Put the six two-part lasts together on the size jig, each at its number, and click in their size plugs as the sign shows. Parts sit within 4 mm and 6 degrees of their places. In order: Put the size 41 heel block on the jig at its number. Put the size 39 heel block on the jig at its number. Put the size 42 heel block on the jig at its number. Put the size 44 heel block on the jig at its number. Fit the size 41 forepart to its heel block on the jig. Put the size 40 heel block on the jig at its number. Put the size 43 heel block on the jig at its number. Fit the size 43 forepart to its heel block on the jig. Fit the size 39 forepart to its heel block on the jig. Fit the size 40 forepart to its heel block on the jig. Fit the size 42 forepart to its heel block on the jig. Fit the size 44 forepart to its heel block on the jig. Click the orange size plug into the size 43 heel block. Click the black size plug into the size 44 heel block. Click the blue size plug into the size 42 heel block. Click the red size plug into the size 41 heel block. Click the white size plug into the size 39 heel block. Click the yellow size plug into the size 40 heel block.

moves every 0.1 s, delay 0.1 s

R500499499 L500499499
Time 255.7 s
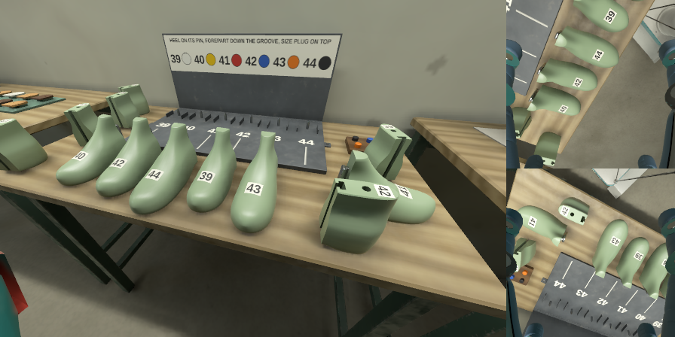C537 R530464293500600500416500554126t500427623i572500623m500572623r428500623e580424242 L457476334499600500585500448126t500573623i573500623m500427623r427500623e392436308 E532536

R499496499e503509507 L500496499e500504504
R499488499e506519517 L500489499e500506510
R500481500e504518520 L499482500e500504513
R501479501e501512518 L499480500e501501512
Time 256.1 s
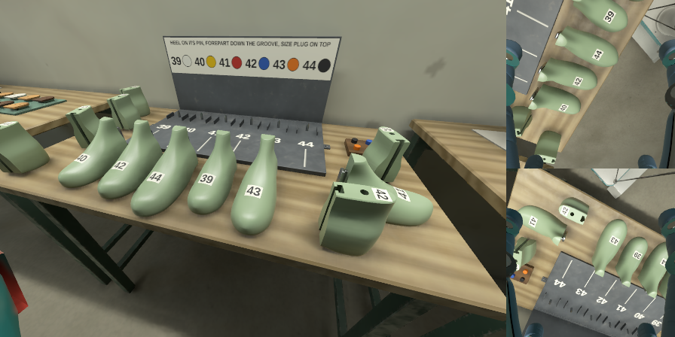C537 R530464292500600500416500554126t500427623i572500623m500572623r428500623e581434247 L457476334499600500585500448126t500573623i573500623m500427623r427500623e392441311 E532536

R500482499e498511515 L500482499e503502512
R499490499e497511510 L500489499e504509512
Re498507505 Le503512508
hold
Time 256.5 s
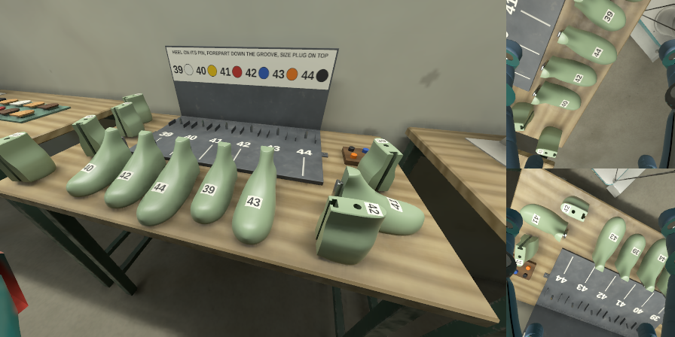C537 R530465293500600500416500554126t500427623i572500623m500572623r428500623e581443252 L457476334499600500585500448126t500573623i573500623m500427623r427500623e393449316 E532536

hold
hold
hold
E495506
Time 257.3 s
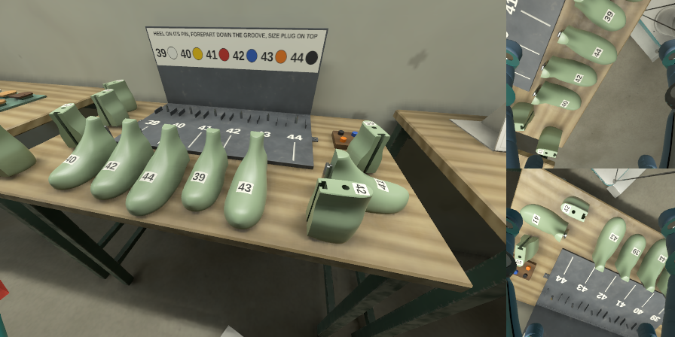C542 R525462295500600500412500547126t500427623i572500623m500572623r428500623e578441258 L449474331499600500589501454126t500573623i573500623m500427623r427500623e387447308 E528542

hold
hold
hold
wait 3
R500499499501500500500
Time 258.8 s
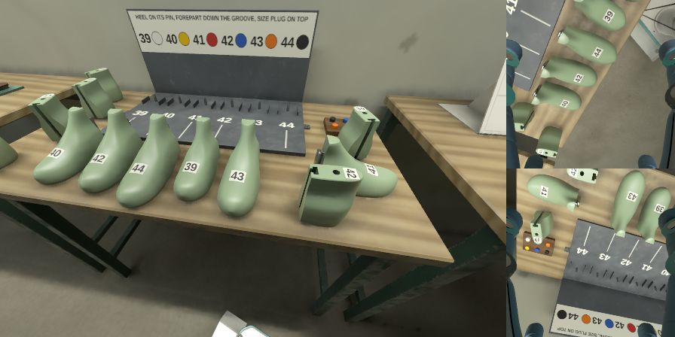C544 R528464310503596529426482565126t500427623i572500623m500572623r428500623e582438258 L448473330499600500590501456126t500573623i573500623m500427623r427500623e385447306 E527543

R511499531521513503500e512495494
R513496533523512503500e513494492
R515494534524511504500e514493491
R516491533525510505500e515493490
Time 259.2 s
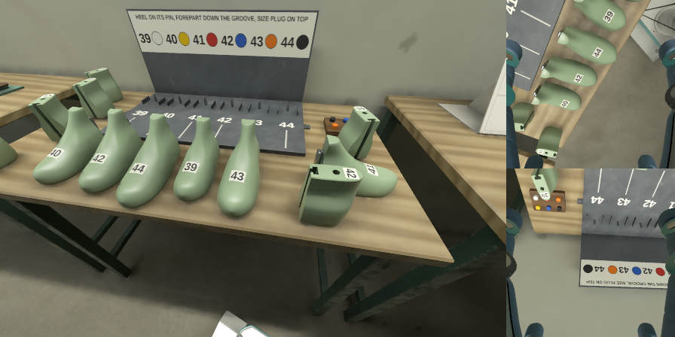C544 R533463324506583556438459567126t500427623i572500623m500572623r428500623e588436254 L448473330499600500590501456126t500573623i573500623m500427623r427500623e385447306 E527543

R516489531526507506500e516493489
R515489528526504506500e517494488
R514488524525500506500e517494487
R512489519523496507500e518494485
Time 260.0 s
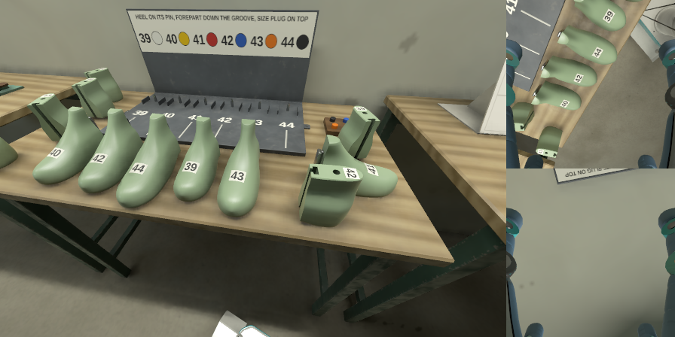C544 R542453341484529594444418515126t500427623i572500623m500572623r428500623e603431242 L448473330499600500590501456126t500573623i573500623m500427623r427500623e385447306 E527543

R495478484522474486500e526509482
R494483476522473482500e526510480
R494490470521473479500e525511479
R495499464519474477500e524512478
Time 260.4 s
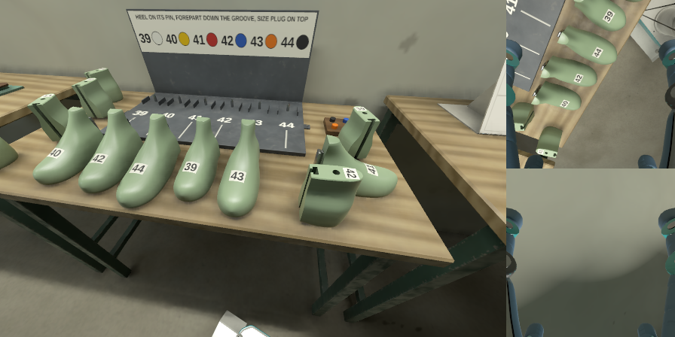C544 R539446332450508586429439465126t500427623i572500623m500572623r428500623e615435233 L448473330499600500590501456126t500573623i573500623m500427623r427500623e385447306 E527543

R497509460517475476500e523512477
R500518457516476474500
R504527455515476471500
R509534455513477469500e518511475
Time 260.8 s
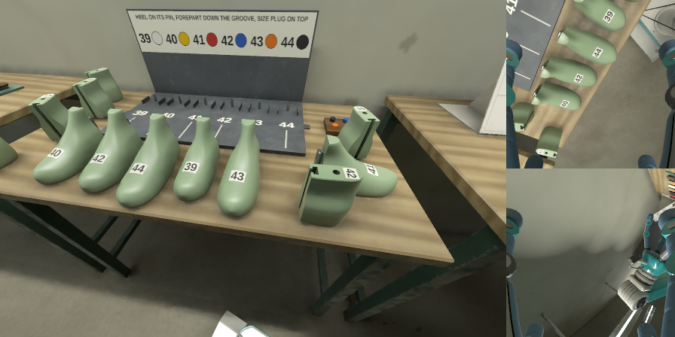C544 R539454313426515566433481429126t500427623i572500623m500572623r428500623e624439222 L448473330499600500590501456126t500573623i573500623m500427623r427500623e385447306 E527543

R514540457511479468500e516511475
R521544460509482468500e514509474
R527546461507483468500e512508474
R532546464506484467500e510508476
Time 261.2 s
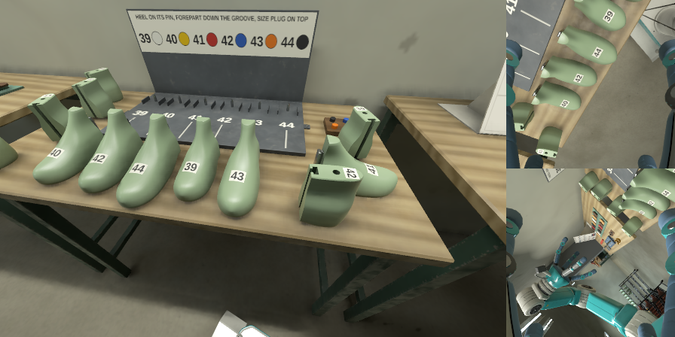C544 R548475294424545548457520412126t500427623i572500623m500572623r428500623e630444211 L448473330499600500590501456126t500573623i573500623m500427623r427500623e385447306 E527543

R537545467504486467500e508507477
R541543469502488467500e507506477
R543538472501490469500e505504478
R545533474500491470500e504503479
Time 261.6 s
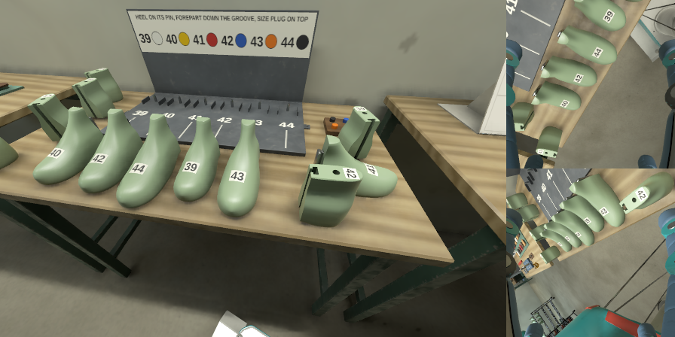C544 R566495281446575538488538408126t500427623i572500623m500572623r428500623e634446200 L448473330499600500590501456126t500573623i573500623m500427623r427500623e385447306 E527543

R546528476499493471500e504505480
R545522478499495473500e503504481
R543518480498496475500e501501484
R540513481497497478500e501501484
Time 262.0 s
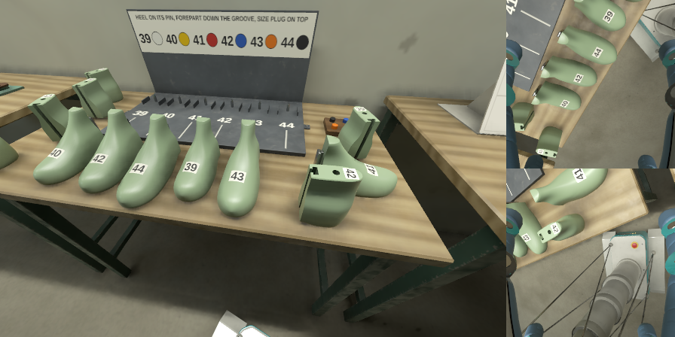C544 R589507269482593532514534407126t500427623i572500623m500572623r428500623e635448192 L448474330499600500590501456126t500573623i573500623m500427623r427500623e385447306 E527543

R537509483497498480500e501502486 L499499499
R533506485498499482500e500502488
R529504487498499484500
R523502488498499487500
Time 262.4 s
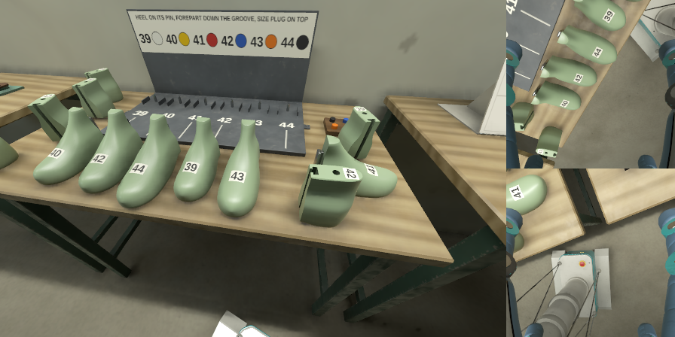C544 R604510263506596528524526406126t500427623i572500623m500572623r428500623e635449186 L447473330499600500590501456126t500573623i573500623m500427623r427500623e385447306 E527543

R518500490498500490500
R514499493499500492500
R509499496500500495500
R504499497
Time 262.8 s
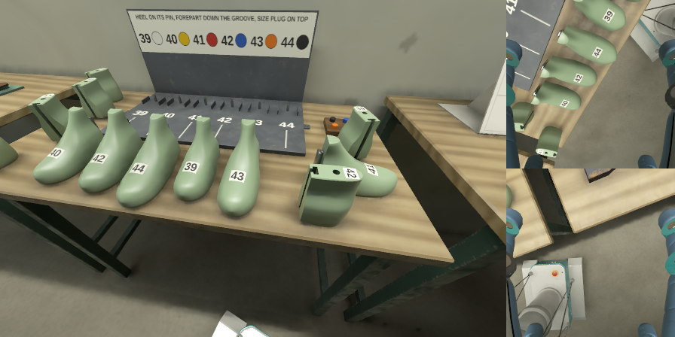C544 R610510261515595527526523406126t500427623i572500623m500572623r428500623e635448183 L447473330499600500590501456126t500573623i573500623m500427623r427500623e385447306 E527543

R500499499499500499500
hold
hold
hold
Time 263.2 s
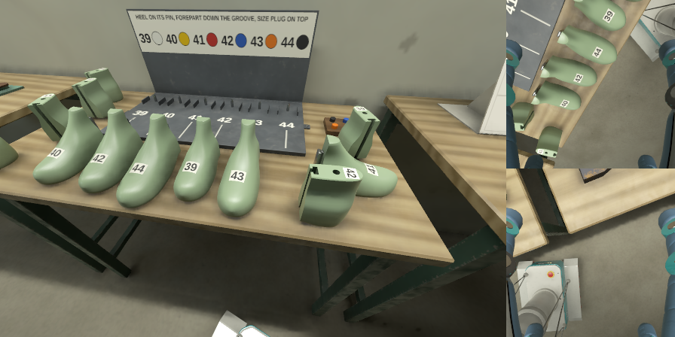C544 R610510260516595526527521406126t500427623i572500623m500572623r428500623e635448183 L447473330499600500590501456126t500573623i573500623m500427623r427500623e385447306 E527543

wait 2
R499498499
R499497498
hold
R500499499
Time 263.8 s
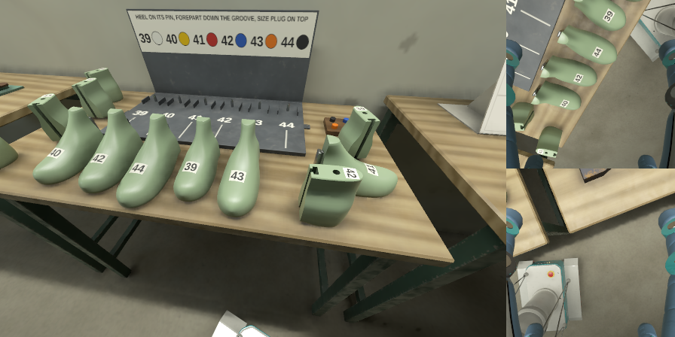C544 R610510260516595526527521406126t500427623i572500623m500572623r428500623e635448183 L447473330499600500590501456126t500573623i573500623m500427623r427500623e385447306 E527543

hold
Rt500503500i497500500m500497500r503500500 L499499500t500497500i496500500m500503500r503500500
R500500500t500512500i488500500m500488500r512500500 L493503507500498499500t500488500i488500500m500512500r512500500
R500501500 L484507515500495498500t500488500i488500500m500512500r512500500
R499502499t500510499i489500499m500489499r511500499 L475512523501491497500t500490500i489500500m500511500r511500500
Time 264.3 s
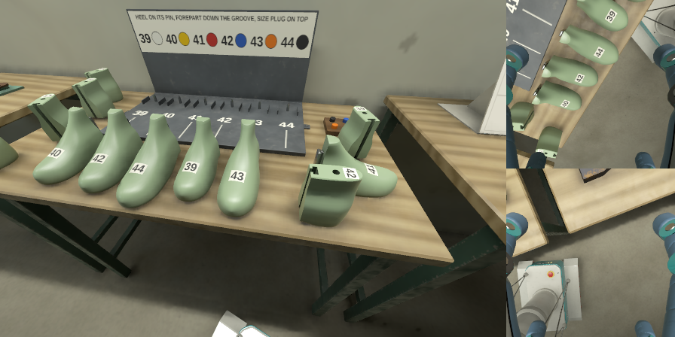C544 R610511260516595526527521406110t500438623i561500624m500561624r439500624e635448183 L443476334501600500592499461109t500561623i561500623m500439624r439500624e383447304 E527543

R499502499t500507499i490500499m500490499r510500499 L468515529502489497500t500493500i489500500m500511500r511500500
R499503499t500506500i489500500m500489500r511500500 L464518530502488497500t500495500i489500500m500511500r511500500
R500503500t500505500i488500500m500488500r512500500 L461519529502487496500t500495500i489500500m500511500r511500500
R500504500t500506500i487500500m500487500r513500500 L459519527503486496500t500495500i489500500m500511500r511500500
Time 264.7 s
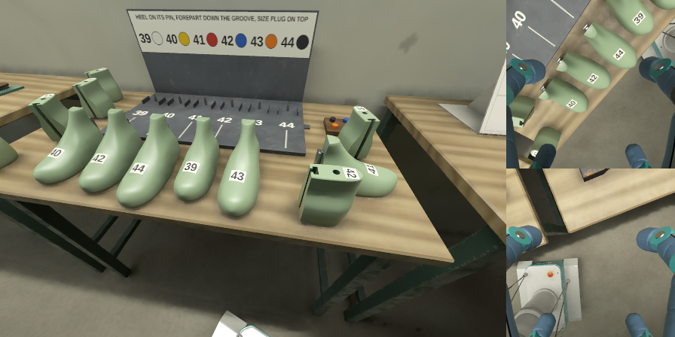C544 R610512260516595526527521406092t500445623i551500623m500551623r449500623e635449183 L429483346506600503597495477093t500555624i551500623m500449624r449500623e376448296 E527543

R500505499501500500500t500507500i489500500m500489500r511500500 L459519524503486497500t500493500i490500500m500510500r510500500
R500505499t500508500i495500500m500495500r505500500 L458520521503486497500t500492500i495500500m500505500r505500500
R500505499t500509500i496500500m500496500r504500500 L456521518503486497500t500491500i496500500m500504500r504500500
R499506500t500509500 L455521515503485497500t500499500i499500500m500501500r501500500
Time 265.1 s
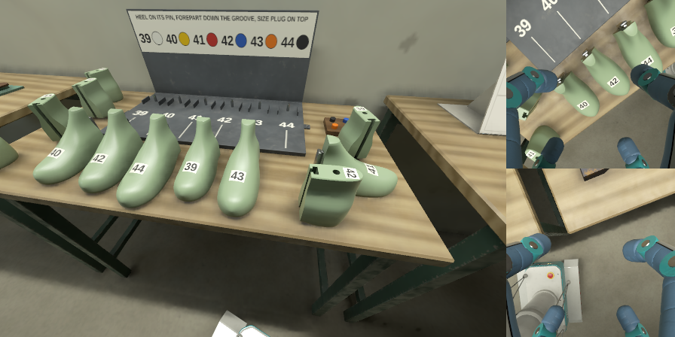C544 R610515260516595527527522406074t500454623i542500623m500542623r458500623e635450184 L410493356509599508600491498076t500546624i542500624m500457624r457500624e371447288 E527543

R499507500t500504500i488500498m500488498r512500498 L454521511504485497500t500495499i486500497m500514497r514500497
R500508499t500502500i499500500m500499500r501500500 L454522507504485497500t500498500i499500500m500501500r501500500
R500509499t500502500 L453522504504485498500t500492499i491500498m500509498r509500498
R500508500 L453521499504485498500t500498500i506500501m500494501r494500501
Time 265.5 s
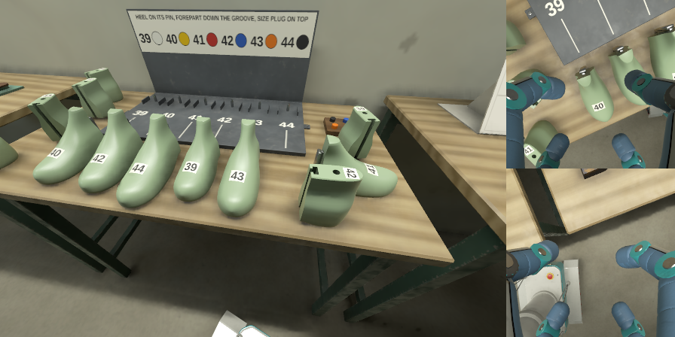C544 R610520260516595527527522406065t500459623i538500623m500538623r462500623e636452185 L387504360511598517596485523063t500541623i535500622m500465622r465500622e369444281 E527543

R500508500 L453521496504485498500t500499500
R500508499500501500500 L454521492504485498500m500494501r494500501
R500507500 L455521488504486498500e496497485
R500506500 L455522485504486499500
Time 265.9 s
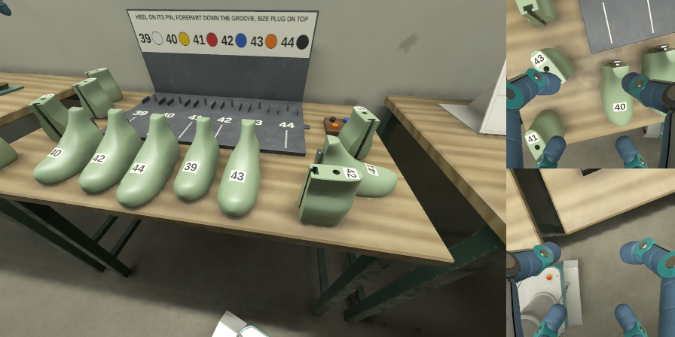C544 R610523260516595527526522406065t500460623i539500623m500539623r461500623e636453186 L367514356509596525588480543068t500541623i541500623m500459623r459500623e367442274 E527543

R500506499 L456524484504487499500
R500506499 L458526481504487500500
R500505500 L461527479504488500500
R500504500 L464530479503489500500
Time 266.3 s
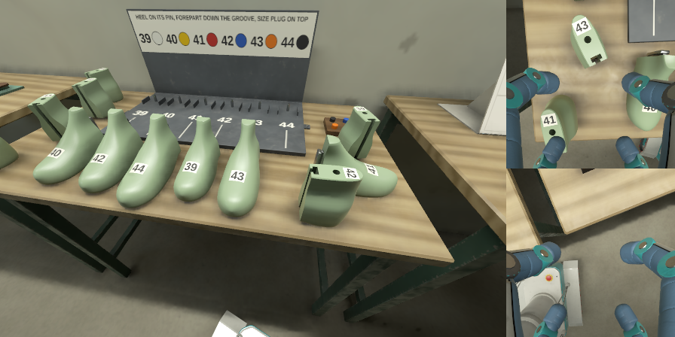C544 R610526260516595527526522406065t500460623i539500623m500539623r461500623e637455186 L351525349505595532580477556068t500541623i541500623m500459623r459500623e366441270 E527543

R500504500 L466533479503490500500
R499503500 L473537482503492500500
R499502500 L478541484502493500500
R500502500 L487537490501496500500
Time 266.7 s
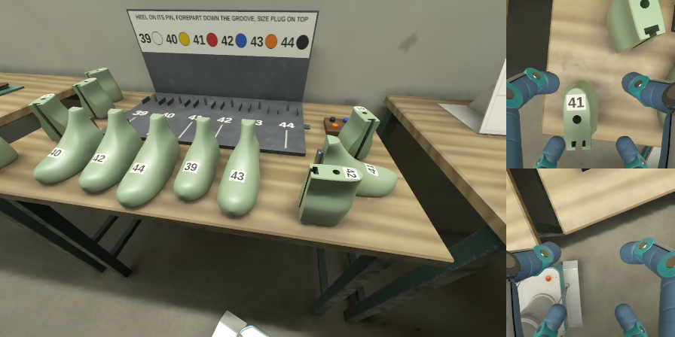C544 R610528260516595527526522406065t500460623i539500623m500539623r461500623e637456187 L338541340501593536572474565068t500541623i541500623m500459623r459500623e365446273 E527543

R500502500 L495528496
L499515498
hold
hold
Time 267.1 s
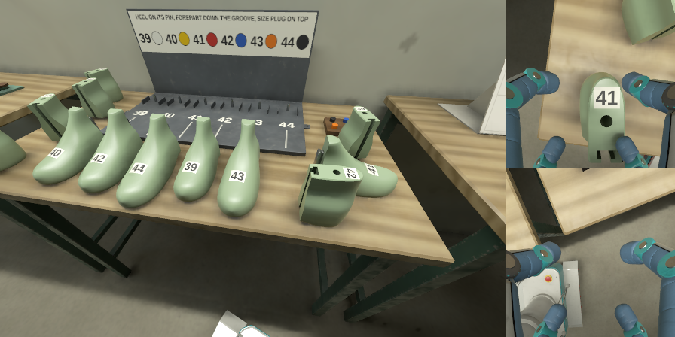C544 R610529260516595527526522406065t500460623i539500623m500539623r461500623e637456187 L337549339501593536571474565068t500541623i541500623m500459623r459500623e365449277 E527543

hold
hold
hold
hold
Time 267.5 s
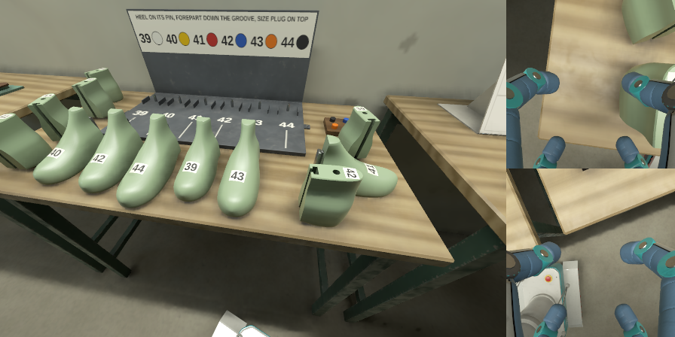C544 R610529260516595527526522406065t500460623i539500623m500539623r461500623e637456187 L337549339501593536571474565068t500541623i541500623m500459623r459500623e365449277 E527543

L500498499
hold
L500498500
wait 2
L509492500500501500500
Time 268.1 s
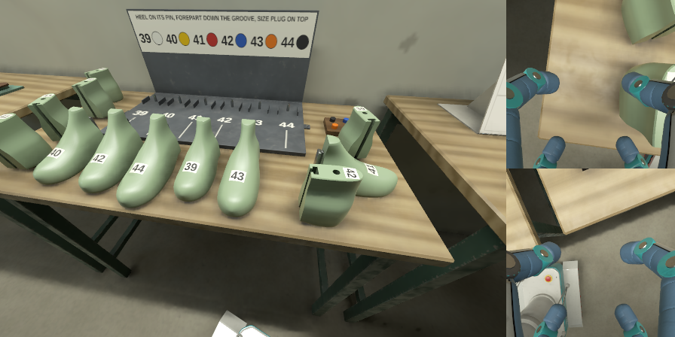C544 R610529260516595527526522406065t500460623i539500623m500539623r461500623e637456187 L337549339501593536571474565068t500541623i541500623m500459623r459500623e365449276 E527543

L519483501500502500500
L528474502500504501500
L535472504500505501500
L535490504500505500500
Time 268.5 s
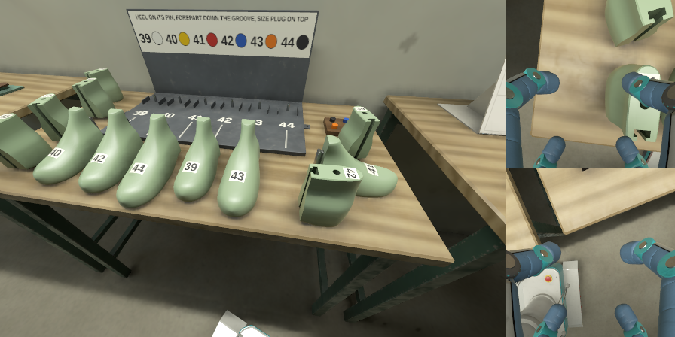C544 R610529260516595527526522406065t500460623i539500623m500539623r461500623e637456187 L348540341501593536575475562068t500541623i541500623m500459623r459500623e366442271 E527543

L530513503500504500500
L518524502500503500500
L507523501
L501513499
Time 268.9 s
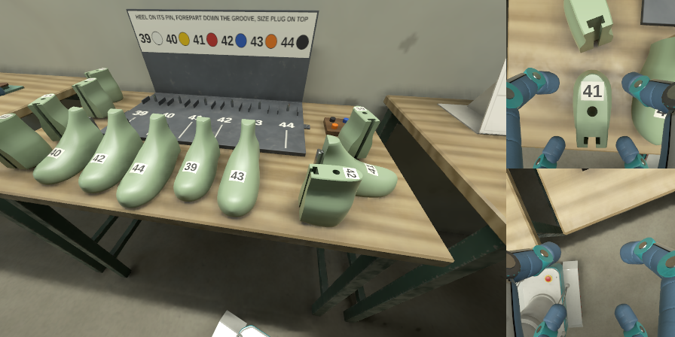C544 R610529260516595527526522406065t500460623i539500623m500539623r461500623e637456187 L357547341503593536578476558068t500541623i541500623m500459623r459500623e367444275 E527543

hold
hold
L499499500
hold
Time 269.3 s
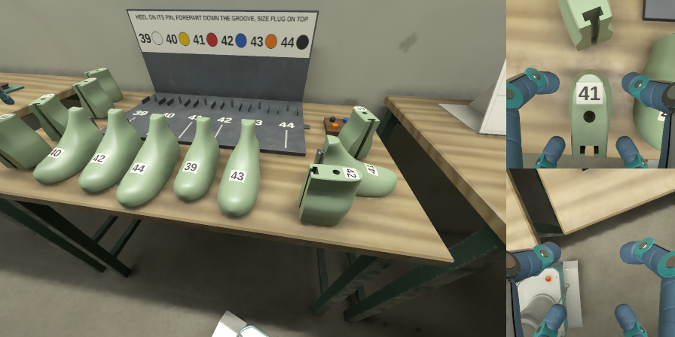C544 R610529260516595527526522406065t500460623i539500623m500539623r461500623e637456187 L357549341503593536578475558068t500541623i541500623m500459623r459500623e367445276 E527543

hold
R500499499 L500504496
L499510492499500499500t500496500i496500500m500504500r504500500
L498515494t500488500i488500500m500512500r512500500
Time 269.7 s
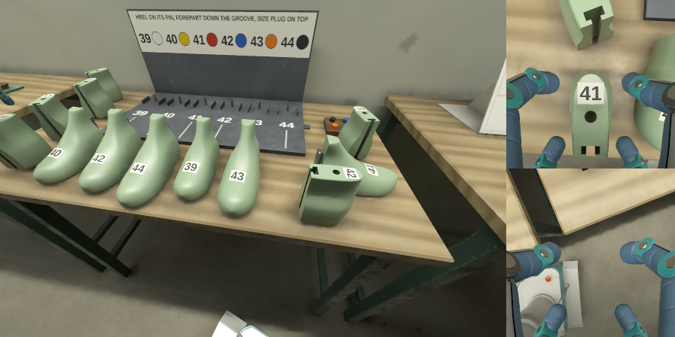C544 R610529260516595527526522406065t500460623i539500623m500539623r461500623e637456187 L357551340503593536578475558068t500541623i541500623m500459623r459500623e366446276 E527543

L499519498t500488500i488500500m500512500r512500500
L500517499t500488500i488500500m500512500r512500500
L500512499t500491500i491500500m500509500r509500500
L499507499t500489496i484500494m500517494r516500494
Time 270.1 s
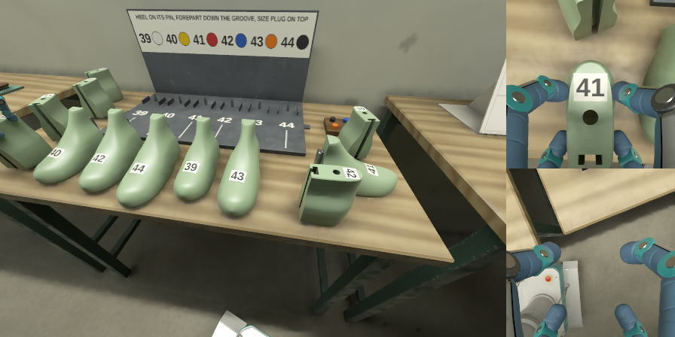C544 R610529260516595527526522406065t500460623i539500623m500539623r461500623e637456187 L356558339504594535577475558047t500530624i530500624m500469624r470500624e366450280 E527543

Lt500478489i469500483m500532483r531500484
Lt500470482i459500472m500541472r540500473
Li461500474m500540474
Lt500472484r539500475
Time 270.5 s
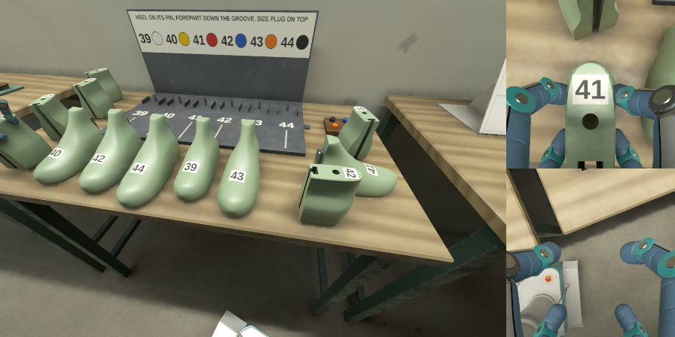C544 R610529260516595527526522406065t500460623i539500623m500539623r461500623e637456187 L356559340504593535577475558043t500528622i528500622m500471622r472500622e366450280 E527543

Li462500475
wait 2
L501488499
L502473499
L507458501e499479475
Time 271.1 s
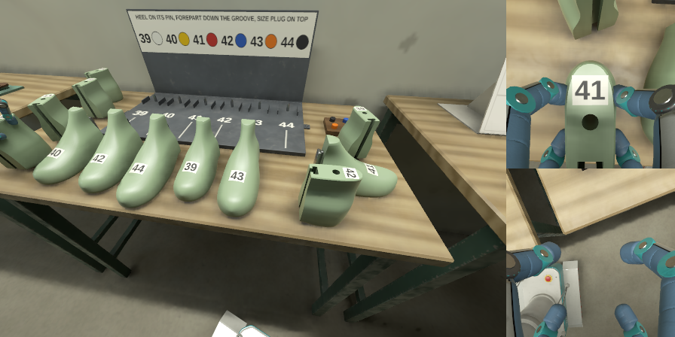C544 R610529260516595526526522406065t500460623i539500623m500539623r461500623e637456187 L357554339504594535577475558043t500527622i528500622m500471623r472500623e367447277 E527543

L515451499500501499500e501476473
L524452499e505475477
L532459498500501500500e508476483
L542466499500502500500e508480488
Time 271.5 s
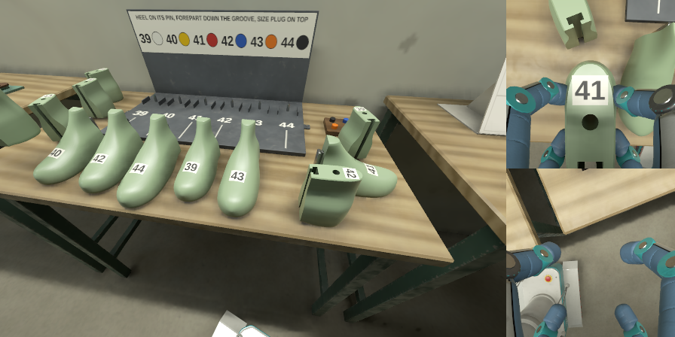C544 R610529260516595527526522406065t500460623i539500623m500539623r461500623e637456187 L365537339504594534578475558043t500527622i528500622m500471623r472500623e368436267 E527543

L547474499500503500500
L550481498
L552486498500502499500
L552488498499502499500
